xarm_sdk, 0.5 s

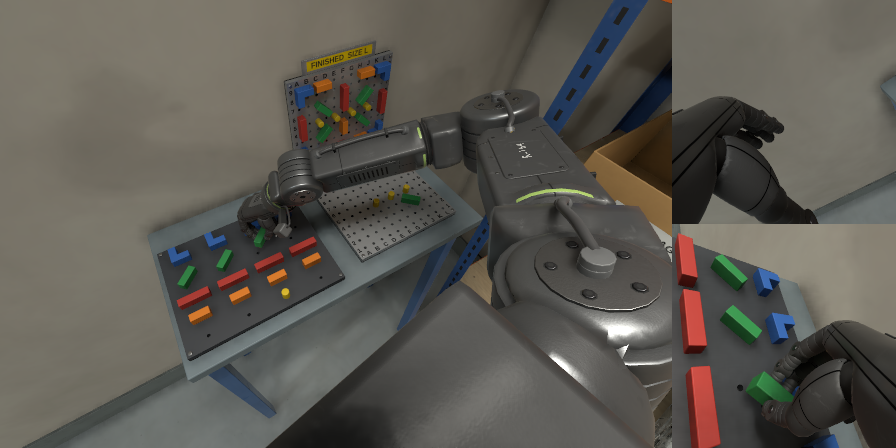R 504 -163 938, 0 0 -100, 80 60 0, 10, tips 13 28 104, 20 50 105, 5 50 105, -8 33 49, -18 33 44. L 460 221 1209, 0 0 -100, -100 0 0, 81, tips 13 10 103, 18 -89 104, 3 -90 105, -11 -90 102, -24 -88 86. Base. Head -39 53. Camera 112 -46 1480, 47 -38 -80, -62 -78 0
right.set_servo_cartesian([504.5, -162.7, 938.1, -179.8, 0.0, 126.9])
right.set_gripper_position(106)
right.move_thumb(12.6, 27.8, 104.0)
right.move_index(19.8, 50.5, 104.9)
right.move_middle(5.2, 50.4, 105.2)
right.move_ring(-8.3, 33.3, 49.2)
right.move_little(-17.8, 33.0, 44.3)
left.set_servo_cartesian([460.2, 220.5, 1208.8, 179.9, 0.0, -90.0])
left.set_gripper_position(850)
left.move_thumb(12.6, 10.3, 103.3)
left.move_index(17.7, -89.0, 104.3)
left.move_middle(3.3, -89.5, 105.2)
left.move_ring(-10.5, -90.1, 102.1)
left.move_little(-23.7, -87.9, 85.7)
base.move(0.0, 0.0, 0.0)
head.move(-38.5, 52.9)

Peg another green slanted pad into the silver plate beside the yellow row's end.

right.set_servo_cartesian([469.1, -251.6, 960.2, -179.7, -0.1, 126.9])
right.set_gripper_position(0)
right.move_thumb(14.4, 43.8, 98.0)
right.move_index(18.8, 42.3, 102.4)
right.move_middle(4.4, 42.9, 101.1)
right.move_ring(-8.8, 33.5, 48.8)
right.move_little(-17.8, 34.0, 43.3)
left.set_servo_cartesian([460.0, 220.0, 1208.7, 180.0, 0.1, -90.0])
base.move(-0.1, -0.1, 0.0)
